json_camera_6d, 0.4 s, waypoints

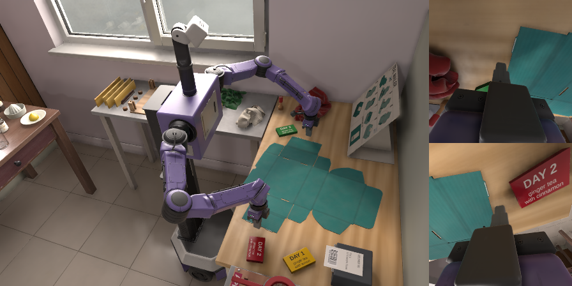R 181 347 1365, 6 79 61, -52 55 -66, 0. L 513 -51 1754, 15 68 71, -50 68 -54, 0. Base. Camera 1219, -11 -74 -66
{"right": {"position": [0.181, 0.347, 1.365], "rotation": [0.852, 0.273, -0.446, -0.519, 0.545, -0.658], "gripper": 0.000}, "left": {"position": [0.513, -0.051, 1.754], "rotation": [0.853, 0.277, -0.443, -0.501, 0.676, -0.541], "gripper": 0.000}, "base": [0.000, 0.000, 0.000]}

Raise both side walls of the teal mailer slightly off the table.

{"right": {"position": [0.184, 0.366, 1.383], "rotation": [0.850, 0.271, -0.452, -0.522, 0.545, -0.656], "gripper": 0.000}, "left": {"position": [0.515, -0.030, 1.771], "rotation": [0.852, 0.274, -0.446, -0.501, 0.676, -0.541], "gripper": 0.000}, "base": [0.000, 0.000, 0.000]}
